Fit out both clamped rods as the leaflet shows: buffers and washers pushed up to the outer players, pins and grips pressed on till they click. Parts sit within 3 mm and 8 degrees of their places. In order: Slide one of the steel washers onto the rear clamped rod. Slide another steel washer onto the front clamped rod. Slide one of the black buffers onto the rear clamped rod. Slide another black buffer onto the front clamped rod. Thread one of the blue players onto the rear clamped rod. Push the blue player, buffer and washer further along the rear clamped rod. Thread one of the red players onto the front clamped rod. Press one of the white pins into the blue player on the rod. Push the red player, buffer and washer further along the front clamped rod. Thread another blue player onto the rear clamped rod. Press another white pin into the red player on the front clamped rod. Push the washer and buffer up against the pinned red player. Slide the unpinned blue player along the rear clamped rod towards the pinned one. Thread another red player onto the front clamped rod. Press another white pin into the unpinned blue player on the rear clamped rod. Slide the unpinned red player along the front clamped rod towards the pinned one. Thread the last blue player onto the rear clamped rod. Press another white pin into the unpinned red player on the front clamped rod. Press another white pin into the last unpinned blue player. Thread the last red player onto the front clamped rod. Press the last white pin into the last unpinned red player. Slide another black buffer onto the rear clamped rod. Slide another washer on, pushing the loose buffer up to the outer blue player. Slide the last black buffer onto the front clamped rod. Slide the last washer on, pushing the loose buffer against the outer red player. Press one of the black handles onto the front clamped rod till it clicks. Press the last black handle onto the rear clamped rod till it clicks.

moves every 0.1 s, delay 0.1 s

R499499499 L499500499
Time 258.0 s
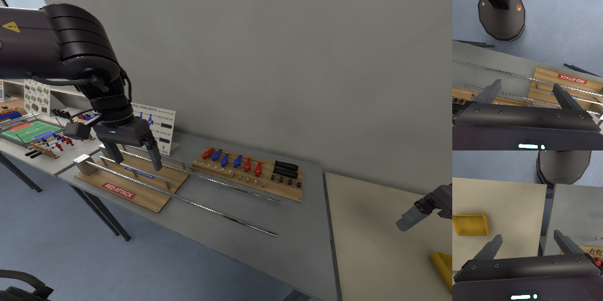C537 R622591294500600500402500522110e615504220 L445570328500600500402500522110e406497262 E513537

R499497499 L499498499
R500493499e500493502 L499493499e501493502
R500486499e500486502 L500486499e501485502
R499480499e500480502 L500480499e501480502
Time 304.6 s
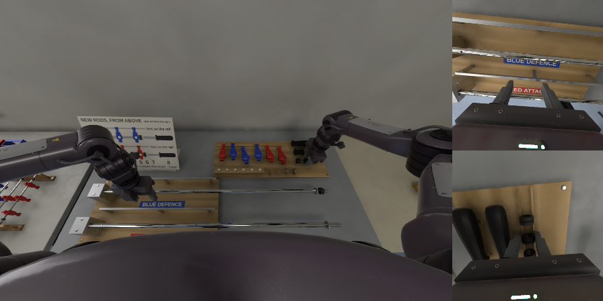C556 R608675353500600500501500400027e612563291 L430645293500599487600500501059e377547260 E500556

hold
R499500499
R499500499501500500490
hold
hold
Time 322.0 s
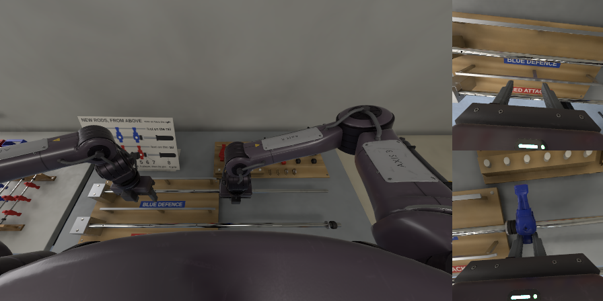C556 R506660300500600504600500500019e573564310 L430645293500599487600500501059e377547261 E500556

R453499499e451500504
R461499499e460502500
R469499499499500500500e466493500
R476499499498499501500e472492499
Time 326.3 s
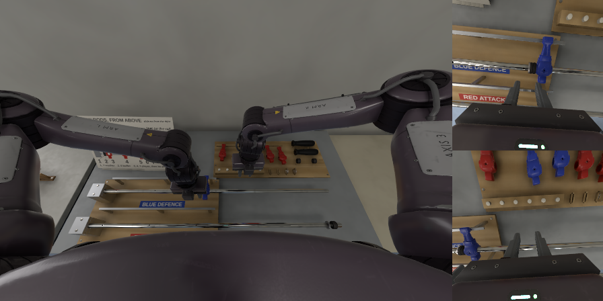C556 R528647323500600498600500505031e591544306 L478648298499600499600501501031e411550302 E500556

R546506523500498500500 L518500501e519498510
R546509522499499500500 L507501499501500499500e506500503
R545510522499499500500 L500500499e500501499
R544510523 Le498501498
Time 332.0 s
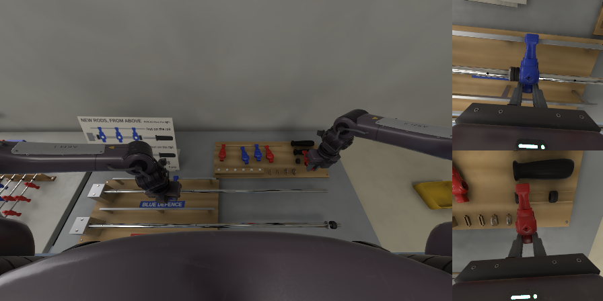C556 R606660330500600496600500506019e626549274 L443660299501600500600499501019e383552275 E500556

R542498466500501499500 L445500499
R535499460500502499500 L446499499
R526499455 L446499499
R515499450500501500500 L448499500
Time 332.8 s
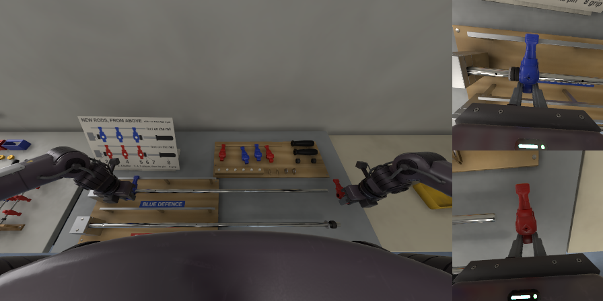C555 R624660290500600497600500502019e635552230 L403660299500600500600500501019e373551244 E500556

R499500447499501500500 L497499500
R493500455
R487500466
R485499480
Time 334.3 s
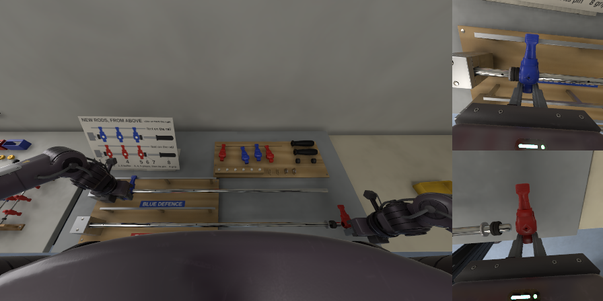C555 R618660269500600496600500501019e631550211 L402660300500600500600500501019e373551244 E500556

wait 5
L493499499
L485499499
L480499499
L479499499
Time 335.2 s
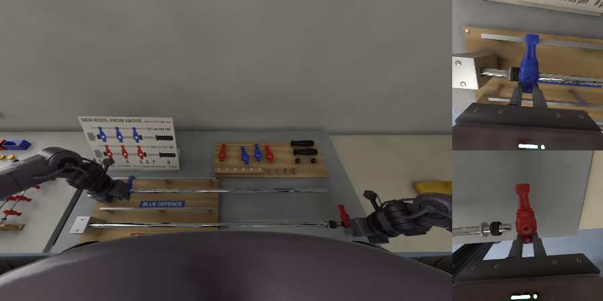C555 R618660269500600496600500501019e630550211 L397660299500600500600500501019e373551241 E500556

L482499499
L485499499
L490499499
L494499500
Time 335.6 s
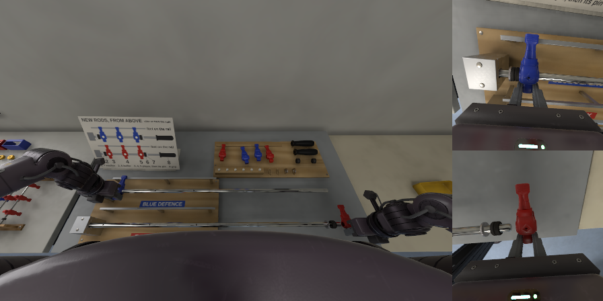C555 R618660269500600496600500501019e631550211 L391660299500600500600500501019e373551239 E500556

hold
hold
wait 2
L502499500501500500512
hold
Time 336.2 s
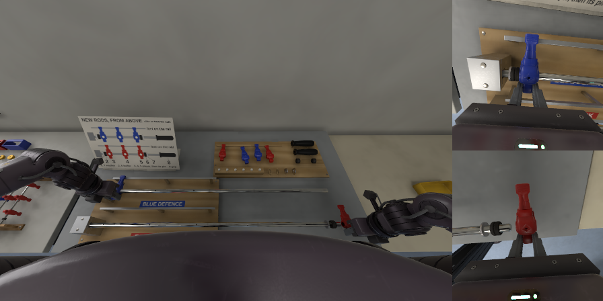C555 R618660269500600496600500501019e631550211 L390660299500600500600500501019e373551239 E500556

hold
hold
L500500498
L500500498
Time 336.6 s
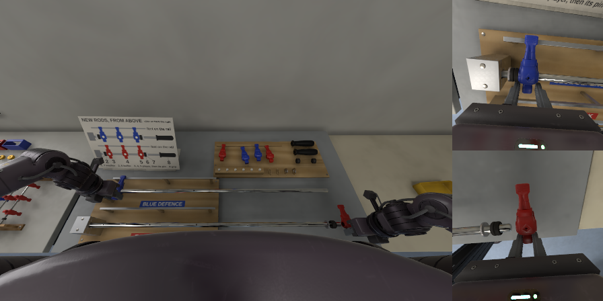C555 R618660269500600496600500501019e631550211 L390660300500600501600500501031e373551239 E500556

L500498498
L500489498
L501478499
L509472501
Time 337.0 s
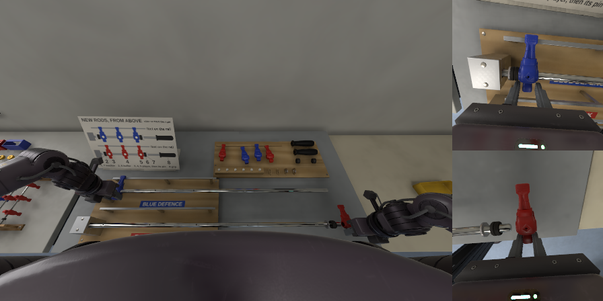C555 R618660269500600496600500501019e631550211 L390657299500600501600500501031e373551236 E500556

L519472504500500500493
L533482508
L545494512
L551500513
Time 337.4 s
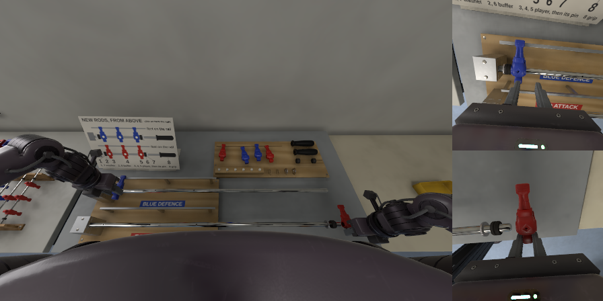C555 R618660269500600496600500501019e631550212 L401647303500600501600500501025e373551243 E500556

L552500514
L552500513500500500500e511498550
L552500512e516497552
L551500512e520497551
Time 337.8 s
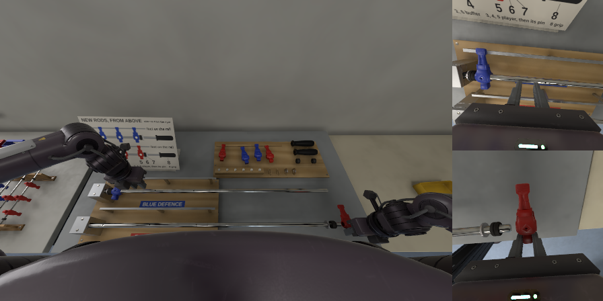C555 R618660269500600496600500501019e630550211 L424648309500600500600500501024e377550263 E500556

Re500503498 L551500513
L552500513
L551500513
L551500513
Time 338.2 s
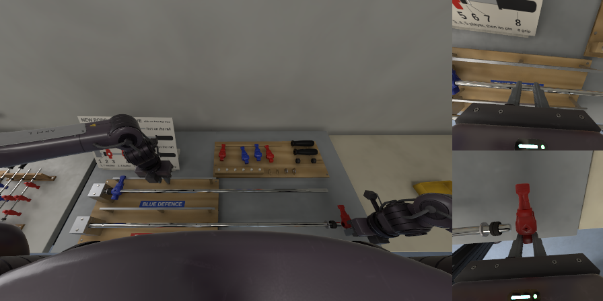C556 R618660269500600496600500501019e630550210 L447648315500600500600500501024e389550285 E500556

L551500513
L551501513
L550502514e545504532
L548505516e547504528
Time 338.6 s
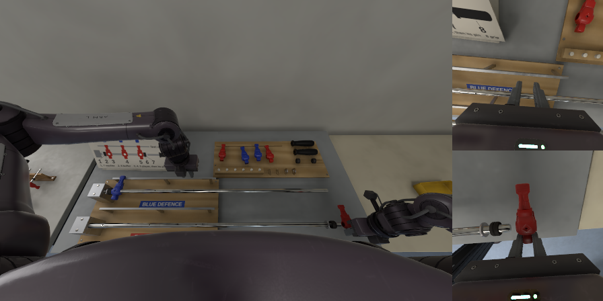C556 R618660268500600496600500501019e630550210 L470648321500600500600500501024e408553301 E500556

L547508519
L546511520
R499499499 L545514521
L541516522
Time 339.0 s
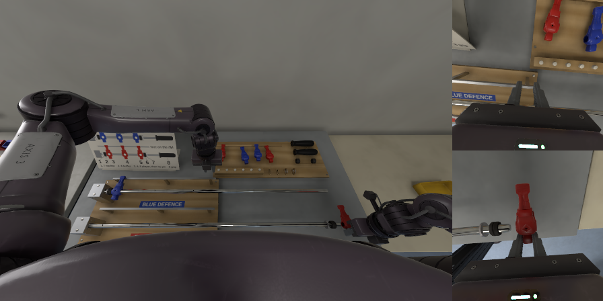C556 R618660268500600496600500501019e630550210 L491653330499600500600501501024e429557310 E500556

L536519519
L523520513
L510519506
L501512501
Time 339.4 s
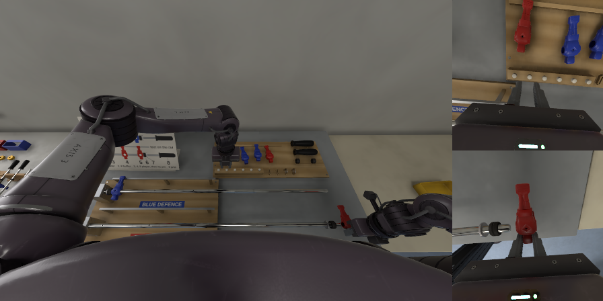C556 R617661268500600496600500501019e629550210 L504662337500600500600500501024e442563311 E500556

hold
hold
hold
L499508500
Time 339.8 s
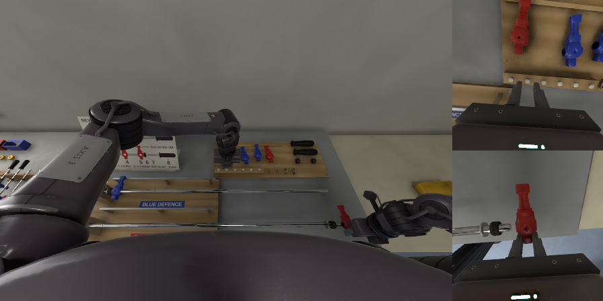C556 R618660268500600496600500501019e630550210 L504664337500600500600500501024e443563311 E500556

L498516500
L498516499
L499511499
L499506499
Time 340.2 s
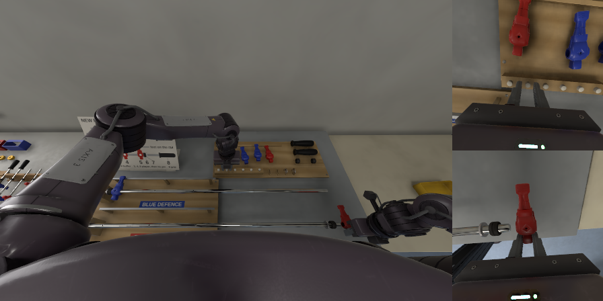C556 R618660268500600496600500501019e629550210 L504670338500600500600500501024e444567310 E500556

hold
hold
L499499499500500500476
L499499499
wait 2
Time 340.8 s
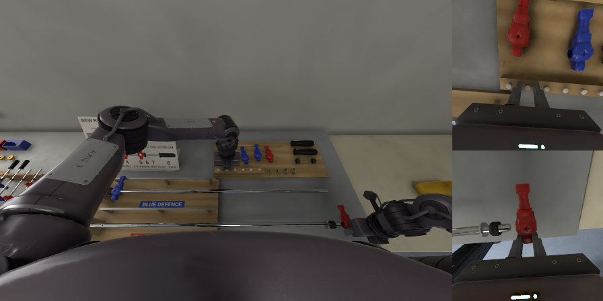C556 R618660268500600496600500501019e629550210 L504671338500600500600500501024e445567310 E500556

hold
hold
hold
hold
R494499499
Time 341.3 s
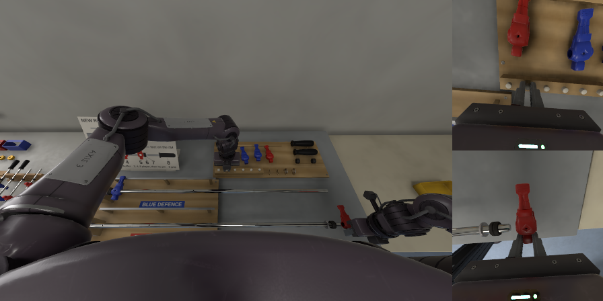C556 R618660268500600496600500501019e629550210 L504671338500600500600500501010e445567310 E500556

R490498499
R491498499501500500500
R493499499 L499498499
R494499498 L499495499
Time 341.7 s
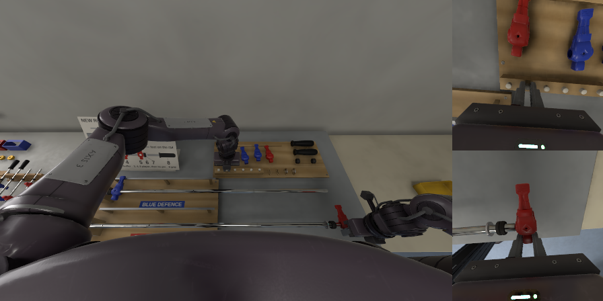C556 R614660268500600496600500501019e630550210 L504671338500600500600500501010e445567310 E500556

R492499499 L499490499
R485499499 L499486499
R477499499e502504508 L499482499
R474499499e503503512 L499470499
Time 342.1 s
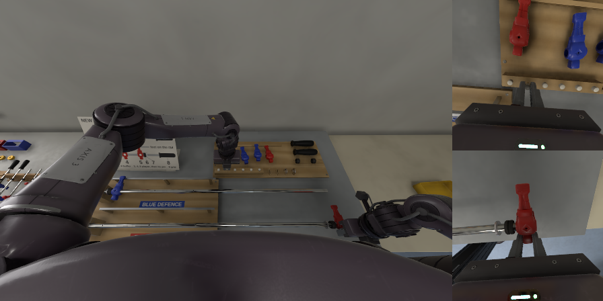C556 R608660268500600496600500501019e630551212 L504665338500600500600500501010e443564311 E500556

R469499499e507497521 L497459498e492477503
R460499499e510494533 L490456496e486472502
R451499499e510498544 L480459493e479471501
R445499499e509505555 L465472489
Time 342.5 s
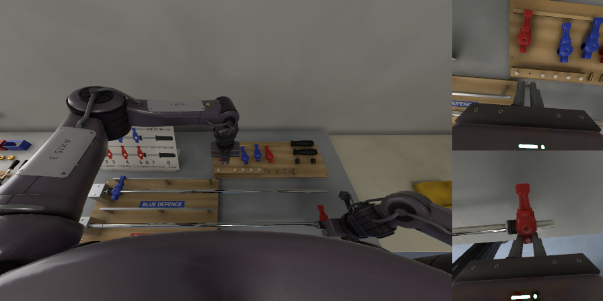C556 R591660268500600496600500501019e633549225 L500647337500600501600500501010e435552311 E500556

R443499499 L452485485
R443499499 L447493484
R444499499501500500500 L446497483
R445499499 L447500483
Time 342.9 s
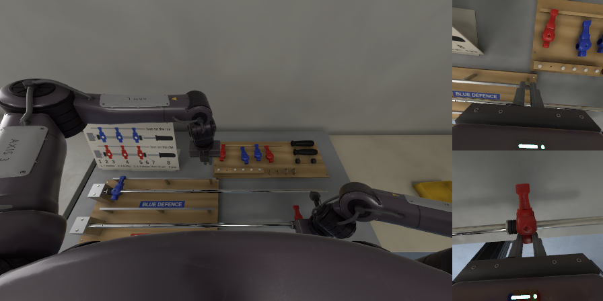C556 R567660268500600497600500501019e633556256 L479643330500600501600500501010e414549304 E500556

R445499499 L447500484
R444499499 L446501485
R443499499e436526570 L446502486e461496467
R444500499501500500500e429519560 L447502485e465496465
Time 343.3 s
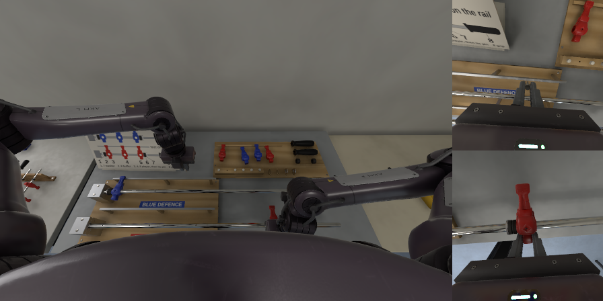C556 R543660267500600497600500501019e611569290 L456643323500600501600500501010e395548290 E500556

R445500499502500501500e424505551 L449501485e468498463
R446499499e419491543 L449502485
R446499499501500500500e417484533 L448502485
R445499499501500500500e422486519 L447501486
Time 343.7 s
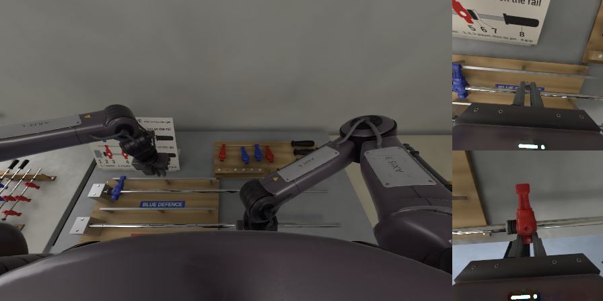C556 R520660267500600499600500501019e576567309 L433644317500600500600500501010e382547272 E500556

R445499499502500500500e431489509 L448501486
R448499498e440490502 L448502485
R452499498e451494497 L448501485
R460499499499500501500 L450501486
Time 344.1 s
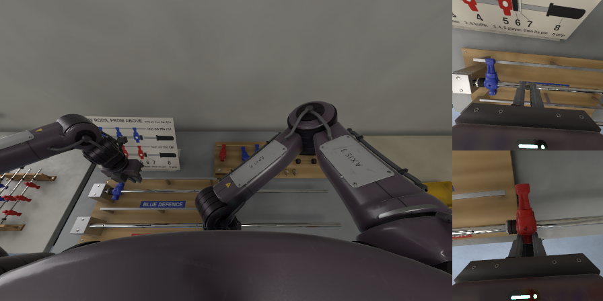C556 R497660267501600500600499501019e549564310 L410646311500600500600500501010e375549252 E500556

R468499499498500501500 L451501486
R474499499498500501500 L461500488
R479499499 L473500492
R488499499499500501500 L486500496
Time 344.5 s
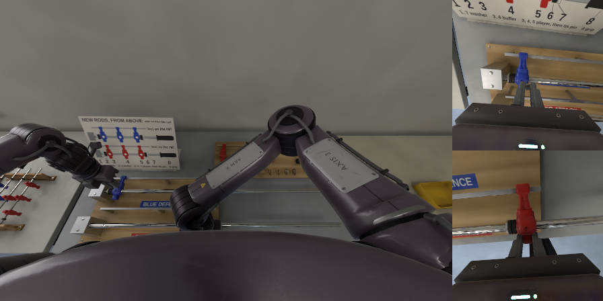C556 R484660267500600498600500501019e540565308 L392646307500600500600500501010e374550240 E500556

R497499499 L496499498
hold
hold
hold
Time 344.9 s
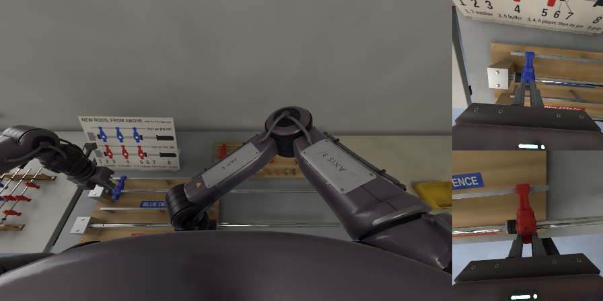C556 R483660267499600497600501501019e540565308 L391646306500600500600500501010e374551239 E500556

hold
L501499499
L502499499
hold
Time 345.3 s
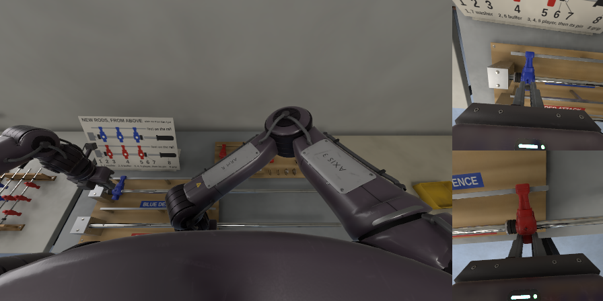C556 R483660267500600497600500501019e540565308 L391646306500600500600500501010e374551239 E500556

hold
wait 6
L501502498
L501505498
L501505498
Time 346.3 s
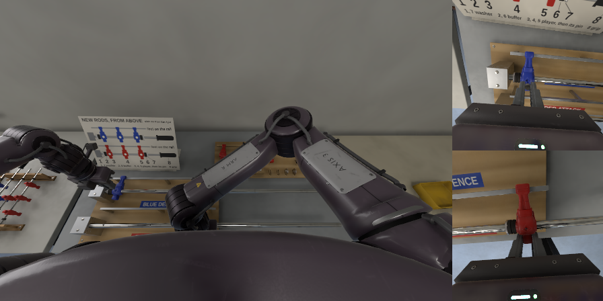C556 R483660267500600497600500501019e540565308 L391647306500600500600500501010e374551240 E500556

L501504499
L501503499
L501502499
L501501499
